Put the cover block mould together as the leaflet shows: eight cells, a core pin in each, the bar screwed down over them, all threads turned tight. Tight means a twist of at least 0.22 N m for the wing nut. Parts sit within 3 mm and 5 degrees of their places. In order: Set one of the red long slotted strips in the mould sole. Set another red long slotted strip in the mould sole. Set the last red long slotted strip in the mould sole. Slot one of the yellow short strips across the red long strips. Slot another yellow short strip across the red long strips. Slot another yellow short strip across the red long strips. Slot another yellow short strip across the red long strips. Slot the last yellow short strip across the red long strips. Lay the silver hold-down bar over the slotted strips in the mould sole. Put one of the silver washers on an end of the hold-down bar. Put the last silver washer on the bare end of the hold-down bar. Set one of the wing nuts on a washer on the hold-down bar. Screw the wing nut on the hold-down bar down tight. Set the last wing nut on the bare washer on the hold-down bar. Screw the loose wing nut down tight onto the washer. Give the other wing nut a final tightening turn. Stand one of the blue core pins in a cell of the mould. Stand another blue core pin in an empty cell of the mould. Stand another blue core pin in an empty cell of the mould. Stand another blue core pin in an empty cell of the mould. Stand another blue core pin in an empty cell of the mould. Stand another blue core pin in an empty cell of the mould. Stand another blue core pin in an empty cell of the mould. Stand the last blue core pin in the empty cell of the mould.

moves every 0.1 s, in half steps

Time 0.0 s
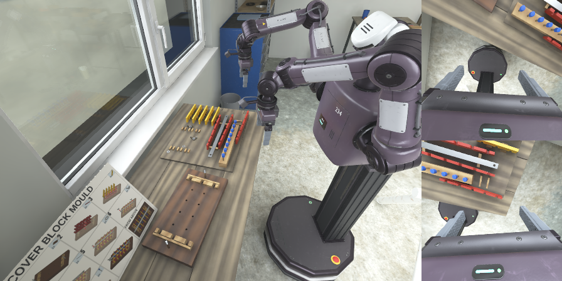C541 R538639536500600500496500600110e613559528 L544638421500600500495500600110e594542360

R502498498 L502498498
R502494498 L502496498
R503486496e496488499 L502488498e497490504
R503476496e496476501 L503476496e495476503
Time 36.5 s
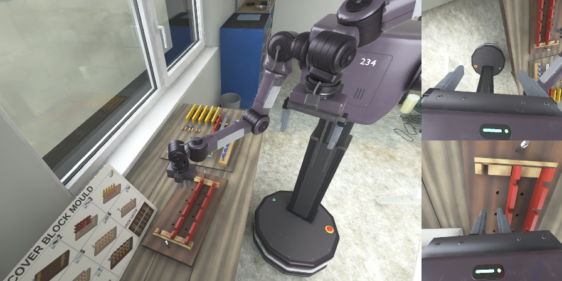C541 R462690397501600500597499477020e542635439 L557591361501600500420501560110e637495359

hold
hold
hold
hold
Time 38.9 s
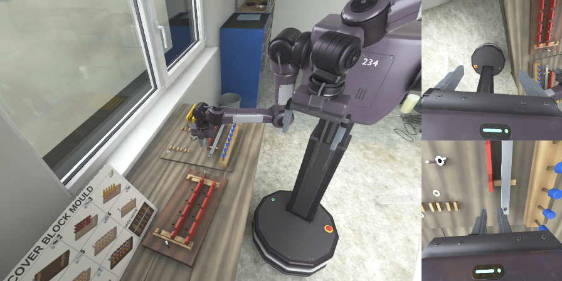C541 R483690464500600500597500475020e572639453 L558591360500600500420500560110e636495360

R531500600
R531498600502502500500
R533500598
R532502596
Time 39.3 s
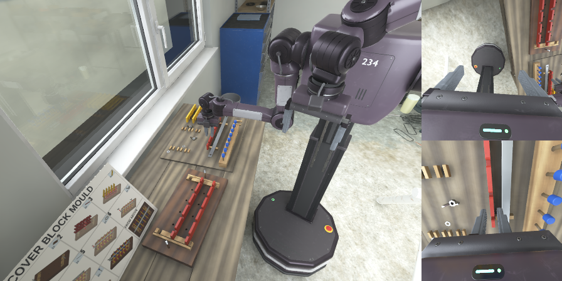C541 R490691486500600500596500473020e572639450 L558591360500600500420500560110e636495360

R527504587
R521506570
R516508551500502500500
R513508532
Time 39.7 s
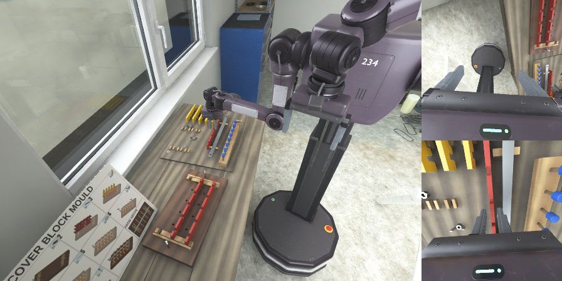C541 R494692502500600499596500473020e567639450 L558591360500600500420500560110e636495360

R509508520
R504506511502500500500
R503506505
hold
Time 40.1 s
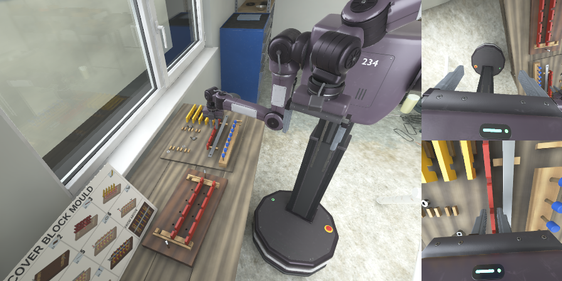C541 R495694505500600500596500473020e566639450 L558591360500600500420500560110e636495360

R502502500
hold
hold
hold
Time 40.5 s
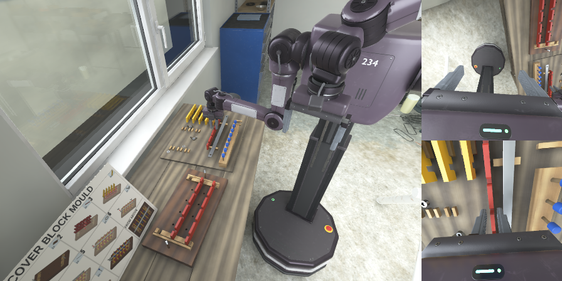C541 R495695505500600500596500473020e566639450 L558591360500600500420500560110e636495360

R502510500
R502520500
R502522500
R502518500
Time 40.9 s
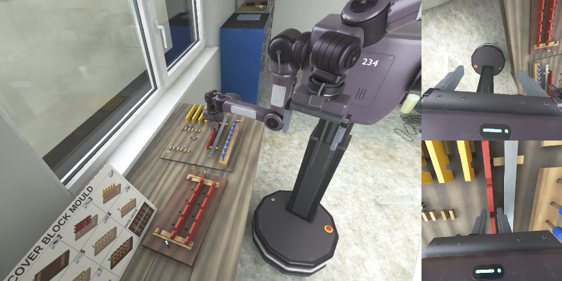C541 R495699505500600500596500473020e566639450 L558591360500600500420500560110e636495360

R502510500
R504504501
hold
hold
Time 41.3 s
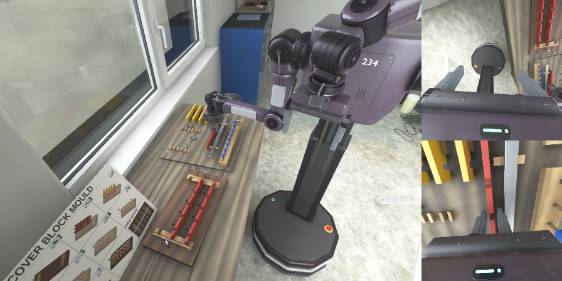C541 R495700505500600500596500473020e565639449 L558591360500600500420500560110e636495360

R502498500500500500480
hold
hold
hold
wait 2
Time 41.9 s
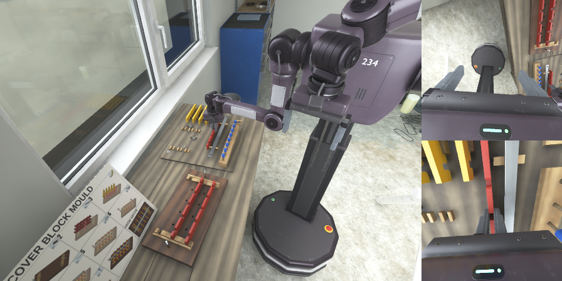C541 R495700505500600500596500473008e565639449 L558591360500600500420500560110e636495360

hold
R502492500
R502486500
R502478500
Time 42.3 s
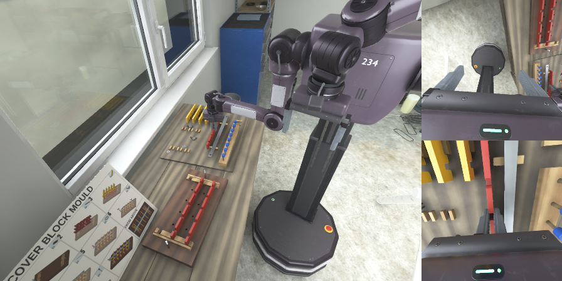C541 R495698505500600500596500473008e566639450 L558591360500600500420500560110e636495360

R501470496
R494464475500502500500
R486462449
R477472426500502500500
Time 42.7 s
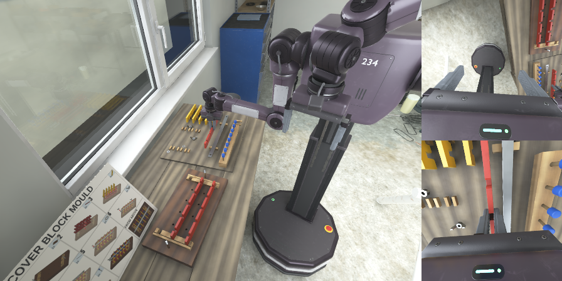C541 R492691497500600501596500472008e569639451 L558591360500600500420500560110e636495360

R470484406e516498499
R467494400500502500500
R465496399
R465496399498502502500
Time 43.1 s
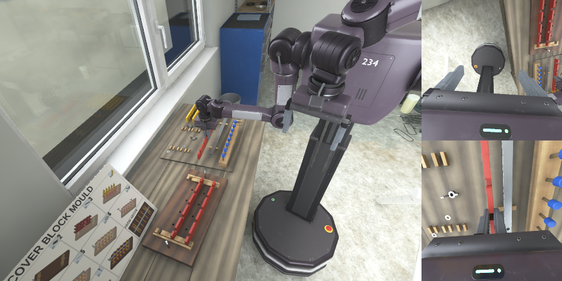C541 R484690475500600501595500470008e572639452 L558591360500600500420500560110e636495360

R467494400498502502500
R467496400500502500500
R467496400500504500500
R467496398
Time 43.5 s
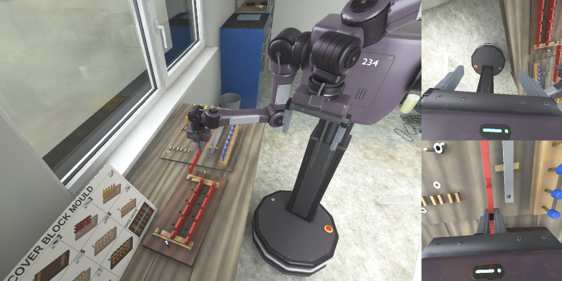C541 R477689452500600501595500468008e567639455 L558591360500600500420500560110e636495360

R467496398498502502500
R467494400
R467494400500502500500
R467494400500502500500
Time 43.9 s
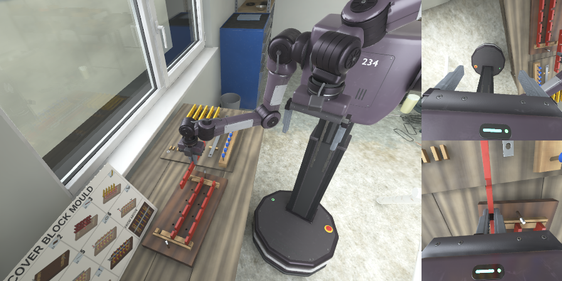C541 R469689430500600501594500466008e556639454 L558591360500600500420500560110e636495360

R465494399498502502500
R465494399498502502500
R467496400500502500500
R467494400500502502500
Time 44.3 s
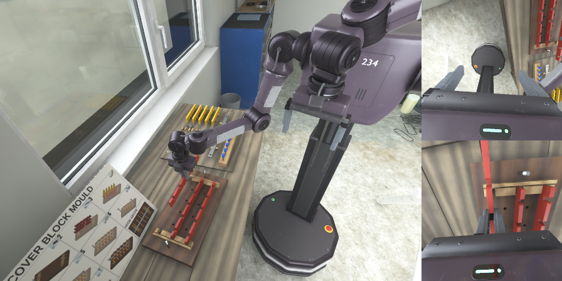C541 R461689407500600501594500465008e544636445 L558591360500600500420500560110e637495360

R469494402498502502500
R472498411498502502500
R478502424500502500500
R484506447500502500500
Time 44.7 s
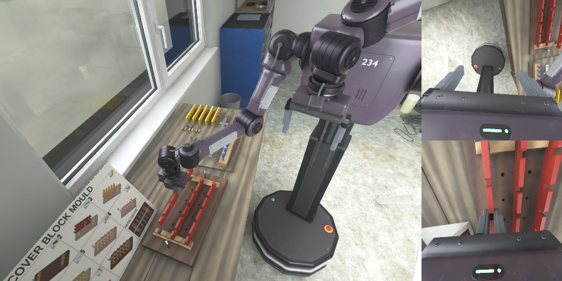C541 R455689389500600501593500463008e533630432 L558591360500600500420500560110e637495360

R491508466
R499508484
R501504494
R500502498
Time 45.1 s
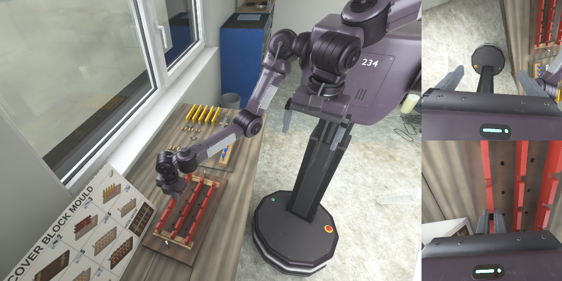C541 R453691385500600500593500463008e531628428 L558591360500600500420500560110e637495360

R502502498
hold
hold
hold
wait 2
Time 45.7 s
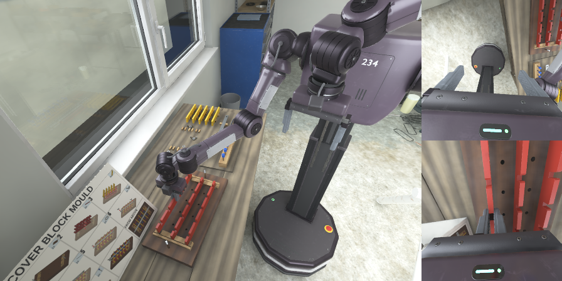C541 R453692385500600500593500463008e531628428 L558591360500600500420500560110e637495360

R502500502
R502504502498500500500
R502510500
R504518501
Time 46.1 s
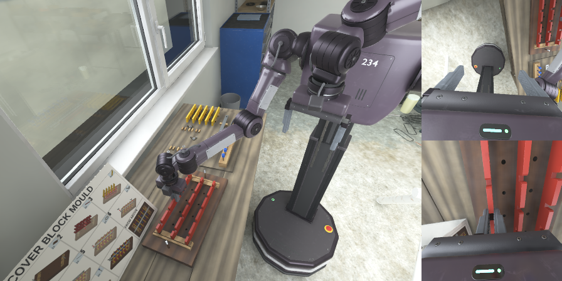C541 R453694385501600499593499463008e531628427 L558591360500600500420500560110e637495360

R504518501
R504512501e498500500
hold
hold
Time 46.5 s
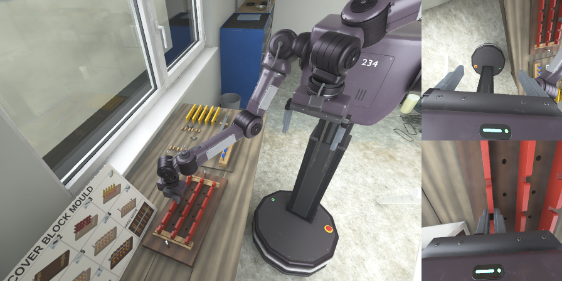C541 R453696385500600499593499463008e532628427 L558591360500600500420500560110e637495360

hold
hold
R502498500500500500512
hold
hold
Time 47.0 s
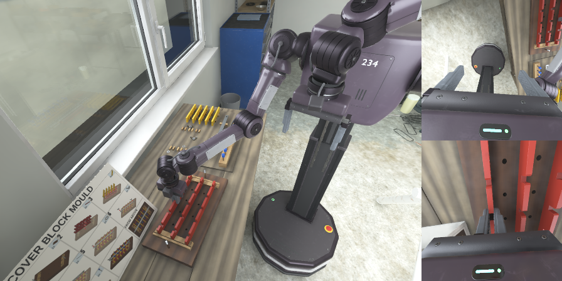C541 R453697385501600499593499463008e531628427 L558591360500600500420500560110e637495360

hold
hold
hold
hold
R504492501
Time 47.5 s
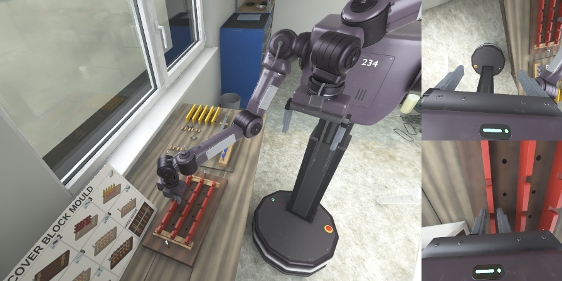C541 R453696385501600499593499463020e531628427 L558591360500600500420500560110e637495360

R504486501
R502478500
R503470505500500502503
R510464526
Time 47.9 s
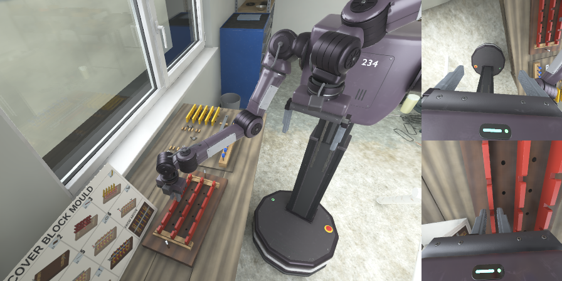C541 R454691386500600499593500463020e532629428 L558591360500600500420500560110e637495360

R518464553
R524476579
R530490596500498498503
R533498602
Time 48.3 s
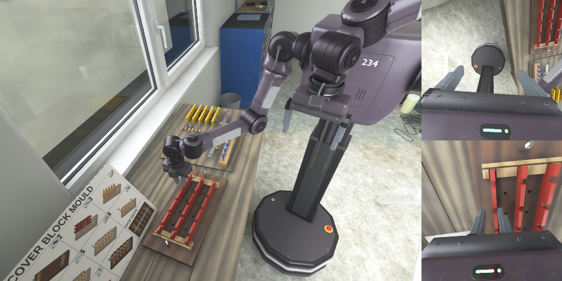C541 R459687404500600499593500464023e539634439 L558591360500600500420500560110e637495360

R532500604500498500500
R532502604
R533502602502498500500
R531502600
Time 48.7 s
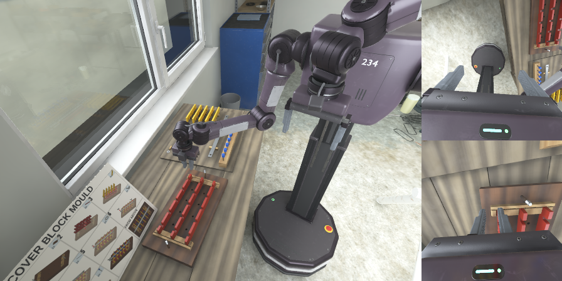C541 R465688427499600499594500465023e550638450 L558591360500600500420500560110e637495360

R531502602500498498500
R532502604
R531502602500498500500
R531500602
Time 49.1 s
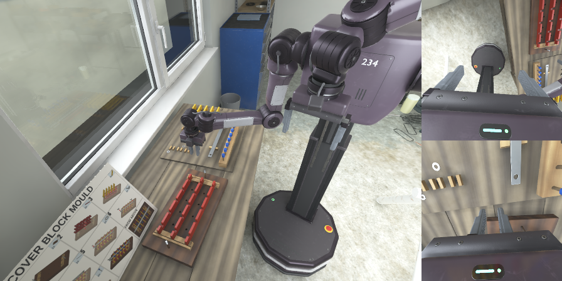C541 R471689450500600499594499466023e560639454 L558591360500600500420500560110e637495360

R531500602502498500500
R533502602
R530502604
R531502602500498500500
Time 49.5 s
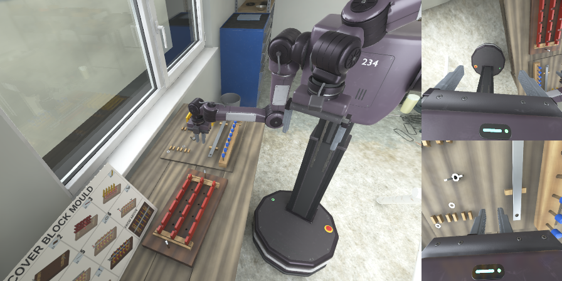C541 R478689473500600499594500467023e565639454 L558591360500600500420500560110e637495360

R531500602
R531500602502498500500
R533500602
R533502602500498500500
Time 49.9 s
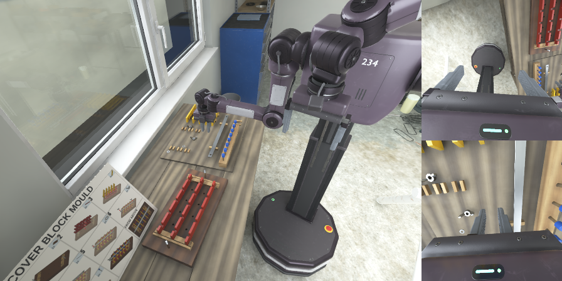C541 R484690496500600499595500469023e564639453 L558591360500600500420500560110e636495360

R530502604
R530500604
R531500602502498500500
R529502598
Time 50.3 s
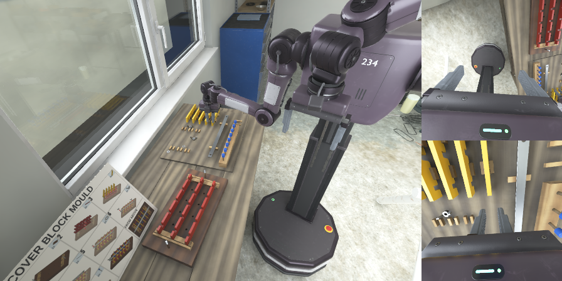C541 R490691518500600499595500470023e558639457 L558591360500600500420500560110e636495360

R530502594
R524506577
R518508555502498500500
R513510534
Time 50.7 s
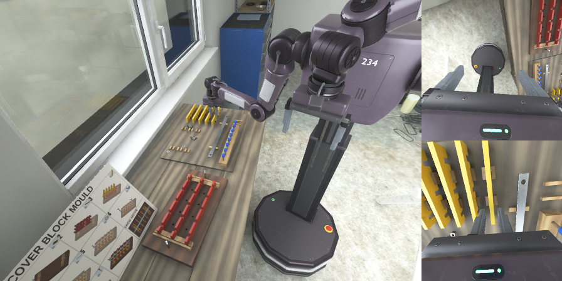C541 R495693534500600500596500471023e552637464 L558591360500600500420500560110e637495360

R509508522
R504508511
R503506505500500500500
hold
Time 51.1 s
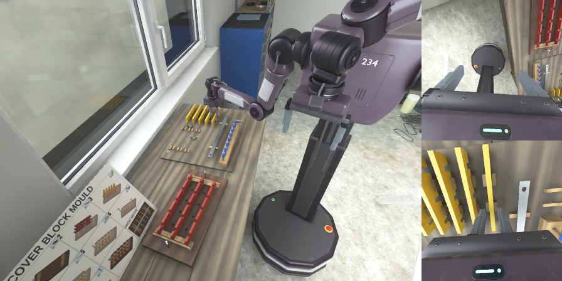C541 R495695536500600500596500471023e551637465 L558591360500600500420500560110e636495360

R502500500
R502500500
hold
hold
R502510500
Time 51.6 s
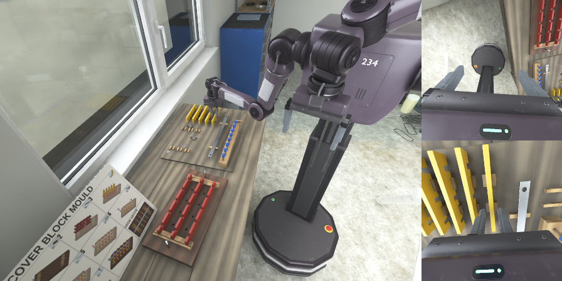C541 R495695536500600500596500471023e551637465 L558591360500600500420500560110e636495360

R502520498
R502520498
R502516500
R502510500
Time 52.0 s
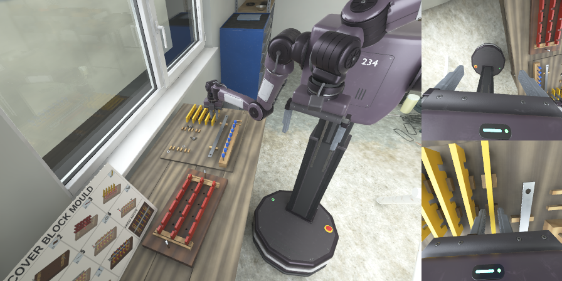C541 R495700536500600500596500471023e551637465 L558591360500600500420500560110e636495360

R504504501
R504500501
hold
R502498500500500500477
hold
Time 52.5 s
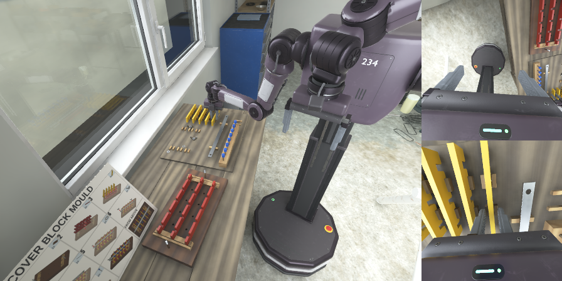C541 R495700536500600500596500471023e551637465 L558591360500600500420500560110e637495360

hold
hold
hold
hold
R502496500
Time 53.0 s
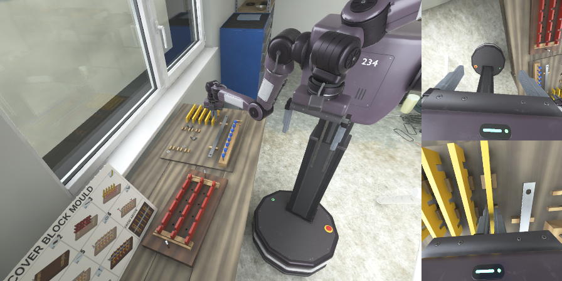C541 R495700536500600500596500471008e551637465 L558591360500600500420500560110e637495360

R502484500
R502468498
R502448488500498500500
R498432475500494500500
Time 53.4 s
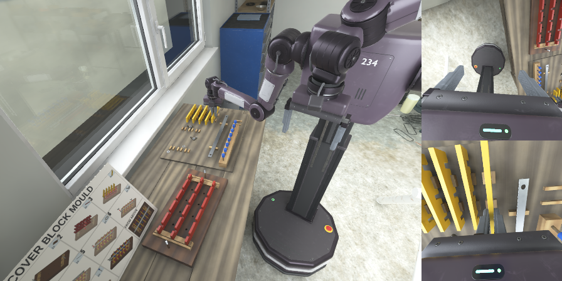C541 R495691534500600500596500472008e552637465 L558591360500600500420500560110e637495360

R492438446500488500500
R489456417500482500500e527508460
R485476401500478500500
R484488394498476500500
